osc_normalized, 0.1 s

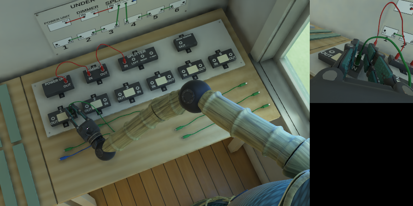R 858 308 72, 99 17 0, 17 -99 -1, 24. Camera 224 287 1571, 30 -19 -94, -53 -85 0

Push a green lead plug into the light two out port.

[-0.025, -0.006, 0.000, 0.000, 0.000, 0.000, 0.57]
